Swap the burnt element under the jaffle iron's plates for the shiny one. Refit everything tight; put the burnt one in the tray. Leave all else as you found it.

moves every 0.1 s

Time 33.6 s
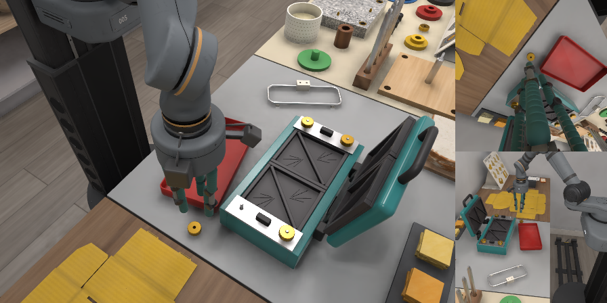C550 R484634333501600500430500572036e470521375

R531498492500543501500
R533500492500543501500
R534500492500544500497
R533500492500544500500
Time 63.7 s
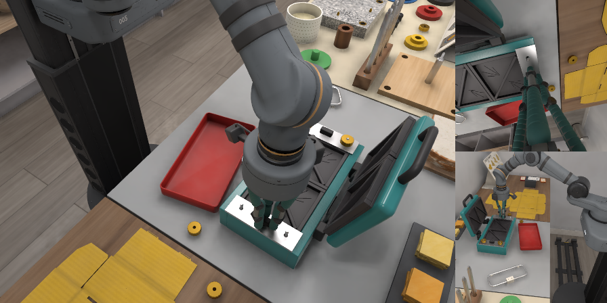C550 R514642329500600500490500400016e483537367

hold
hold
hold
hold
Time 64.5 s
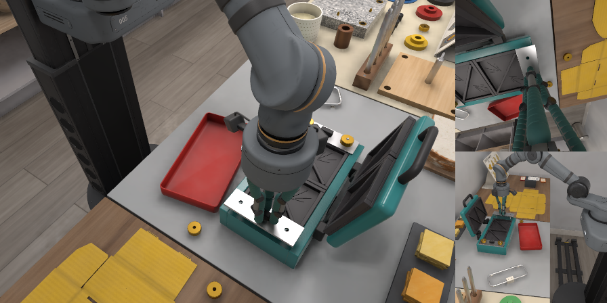C550 R513635328500600500488500401015e481533368

R480485477500508500500
R472497467500511500500
R474515470501511499500
R482529479500507500500
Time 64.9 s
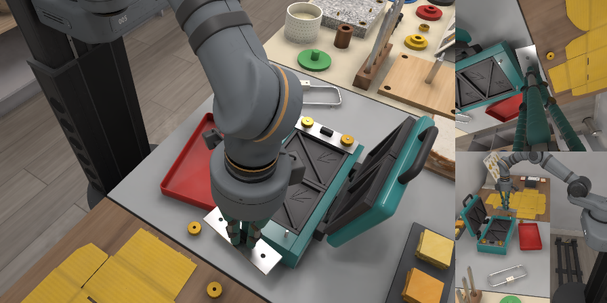C550 R502636316500600501474501403015e475536362

R492538490499503500500
R499541498
R501538500
R501532500
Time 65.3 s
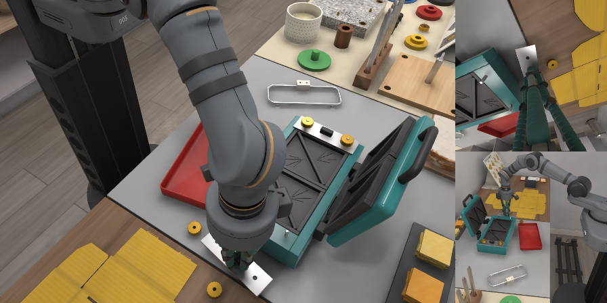C550 R501653314500600500473500404015e475547357

R500522500
R500514501
hold
hold
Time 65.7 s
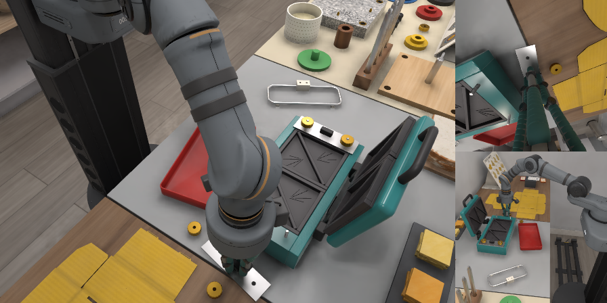C550 R501658314500600500473500404015e476551356

R500500500
hold
R500500500500500500518
hold
hold
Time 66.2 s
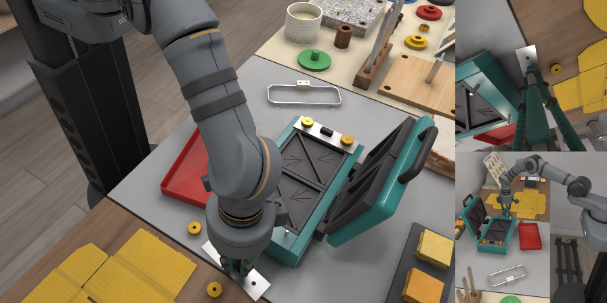C550 R501658314500600500473500404023e476551356

hold
hold
hold
R500499500500501500500
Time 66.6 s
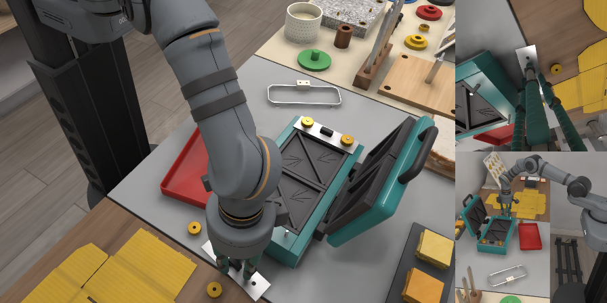C550 R501658314500600500473500404033e476551356

R500490500500503500500
R500479500500508500500
R500466500500521500500
R501457501500534500500
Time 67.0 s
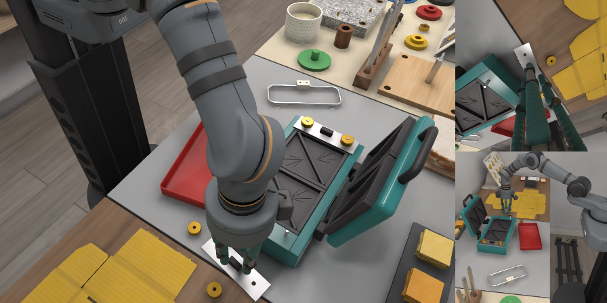C550 R501647314501600500452500412033e475545358

R503456504501541501500
R508462509501544501500
R519477520501545500500
R530492532501544500500
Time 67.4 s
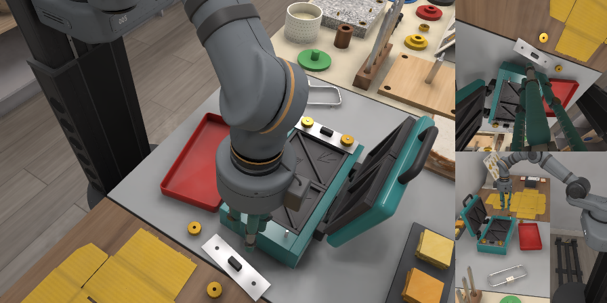C550 R507634320501600500408501460033e477535364

R535499538500544501500
R536500539500545501500
R535500538500545500500
R535500538501545500500e523497523
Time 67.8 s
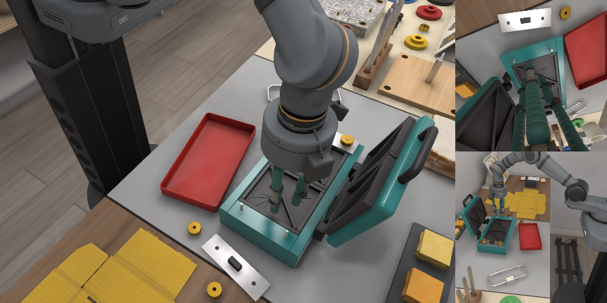C550 R522634337500600500403500526033e489531375

R535500538501544500500e523499523
R535500537500544500500e524500525
R536500538500545500500e524501526
R536500538500545500500
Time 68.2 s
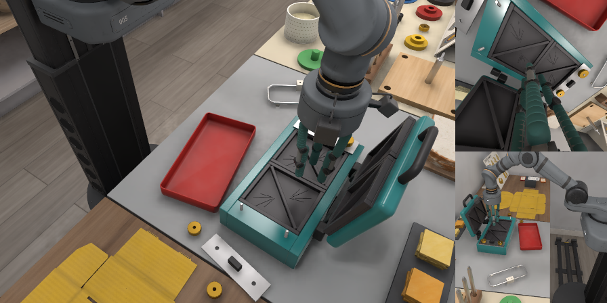C550 R538634353500600500440500580033e499531386

R535500538500545500500
R534500538500545500500
R535500538500545500500
R534501537500544500500
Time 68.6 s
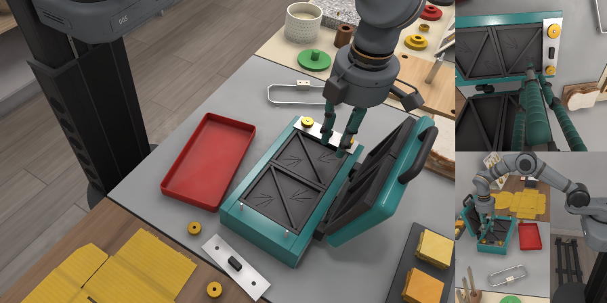C550 R554634369500600500503500600033e509533398

R529503531500539500500
R522505523500532500500
R512504512501519500500
hold
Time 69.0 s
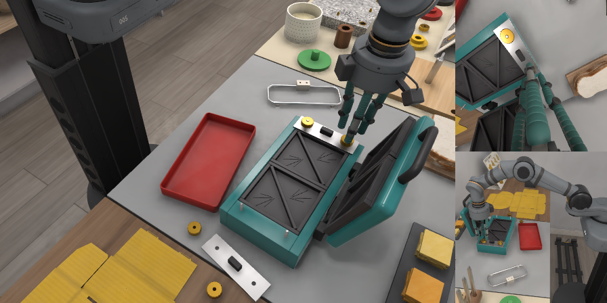C550 R562635378499600500541500591033e516538405

hold
hold
R500507500
R500513500
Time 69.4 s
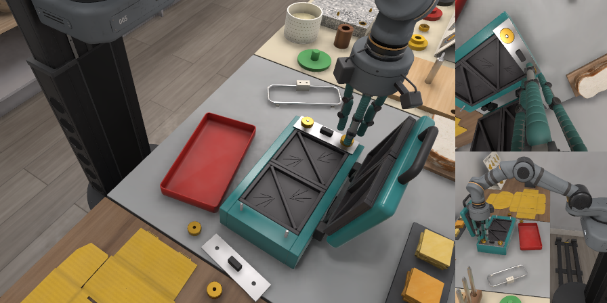C550 R562637377499600501540500592033e516539405

R500515500
R500513499499500499486
hold
R500502500500500500500
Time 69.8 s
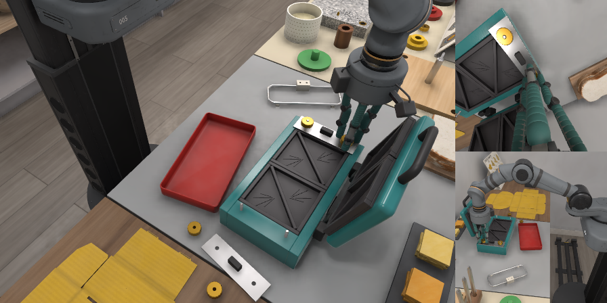C550 R562642377500600500540500592027e517541405

R500500500
hold
hold
hold
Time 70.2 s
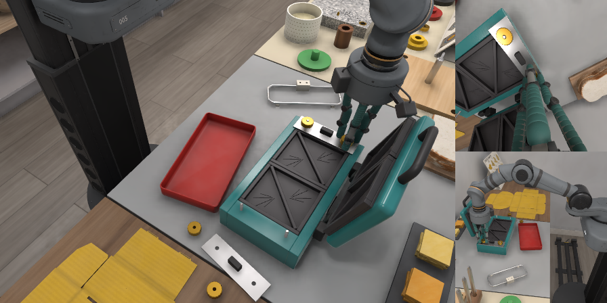C550 R562642377500600500540500592025e517541405

R500500500500500500490
R500500500500496500500
R500500500500476500500
R499500500500454500500
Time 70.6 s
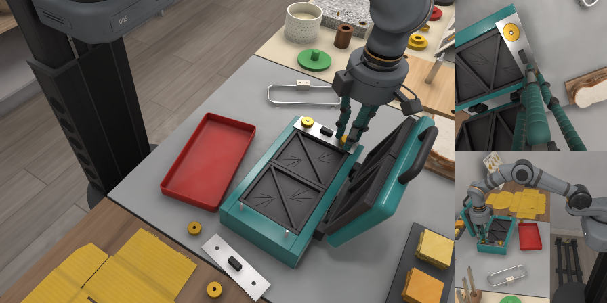C550 R562642377500600500517500599025e517541404

R499500500500444500500
R499500500500442500500
R499500499500442499500
R499500499500442499500
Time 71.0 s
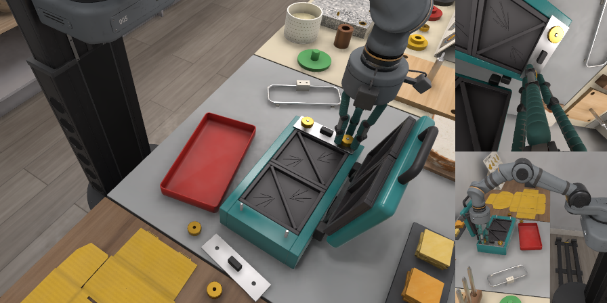C550 R562642377500600500436500577025e516541403

R500500499500441500500
R500500499500442500500
R500500499500442499500
R500500499500442499500
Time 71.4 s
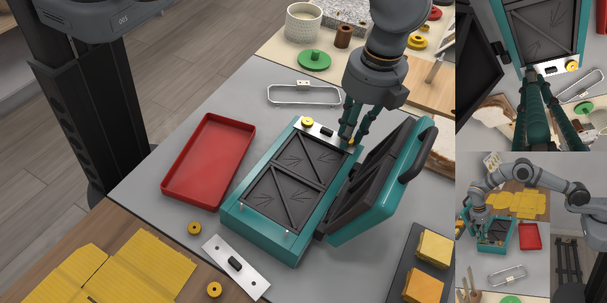C550 R562642377500600500400500500025e516541401

R500500499500442500500
R500500499500442500500
R500500499500442499500
R500500499500442499500
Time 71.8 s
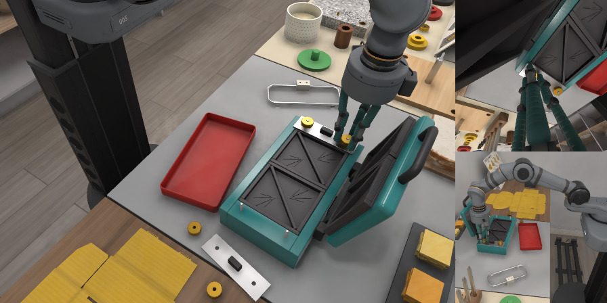C550 R562642377500600500436500423025e515541400

R500500499500442500500
R500500500500442500500
R500500500500442499500
R500500500500442499500
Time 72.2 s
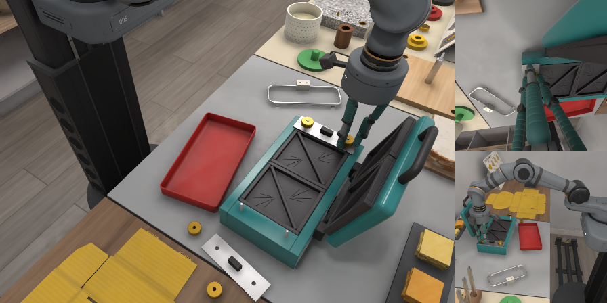C550 R562642377500600500517500402025e514542399

R500500500500442500500
R500500500500441500500
R500500500500442500500
R500500500500442499500
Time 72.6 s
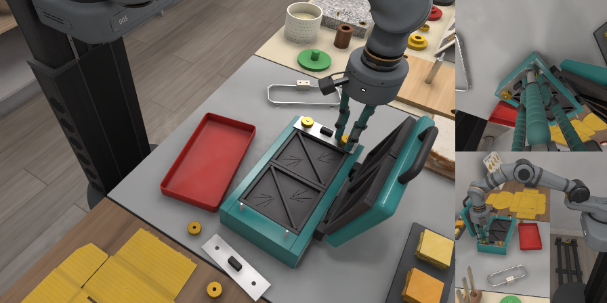C550 R562641377500600500587500450025e513543399

R500500500500442499500
R500500501500442500500
R500500501500442500500
R500500501500446500500
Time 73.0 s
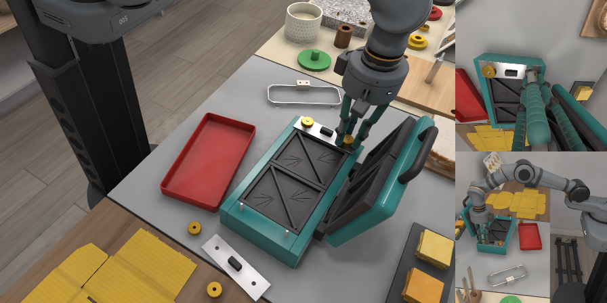C550 R562641377500600500594500534025e513543398

R499500500500466500500
R499500500500488500500
hold
hold
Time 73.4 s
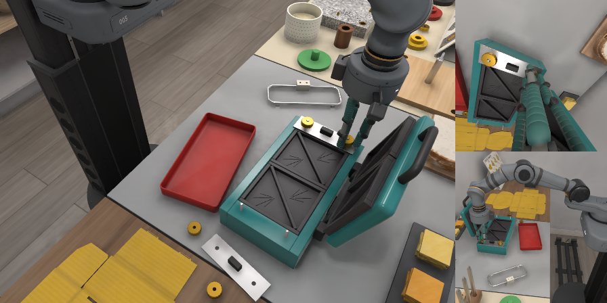C550 R562641377500600500585500552025e513544398

R499500500500500500510
R499500500500500500508
hold
hold
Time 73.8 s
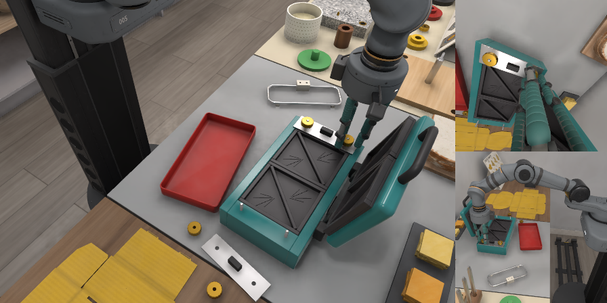C550 R562641377500600500585500553033e513544398

R501500500500504500500
R500500500500524500500
R500500500500546500500
R500500500500556500500
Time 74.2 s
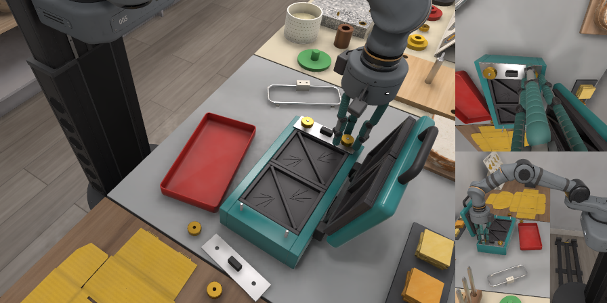C550 R562642377500600500600500509033e513543398

R501500500500557500500
R500500500500557500500
R500500500500557500500
R500500500500557500500e500500500
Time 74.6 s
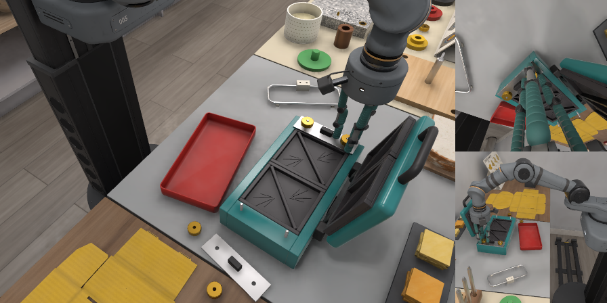C550 R562641377500600500572500431033e513542399

R500500500500557500500
R499500499500557501500
R500500501500557500500
R501500501500557500500
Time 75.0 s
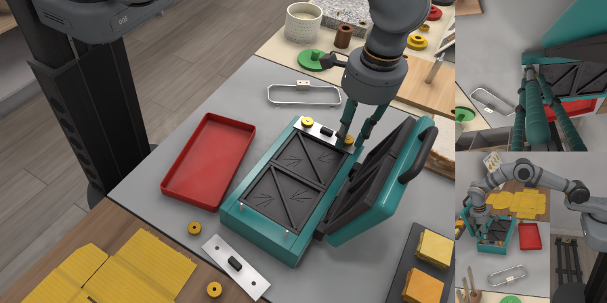C550 R562642377500600500495500400033e514542399

R500499500500557500500
R500500499500557500500
R500500500500557500500
R500500500500557500500
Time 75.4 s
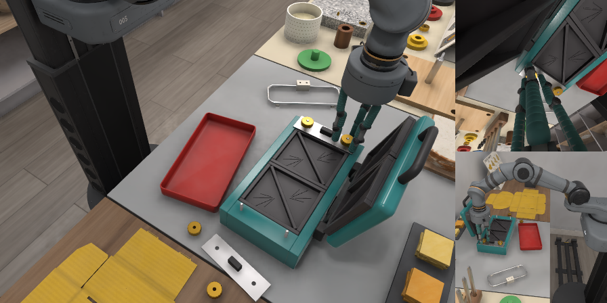C550 R562641377500600500421500439033e515541400

R500500500500557500500
R500500500500557500500
R500500500500557500500
R500500500500557500500
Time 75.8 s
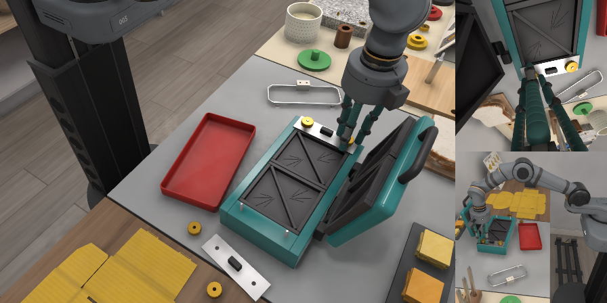C550 R562641377500600500402500519033e515540401

R500500500500557500500
R500500500500557501500
R500500500500553501486
R501500500500533500500
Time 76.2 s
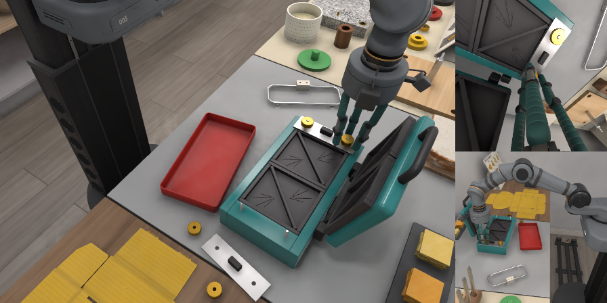C550 R562641377500600500445500584032e516541403

R500500500500512500500
hold
hold
hold
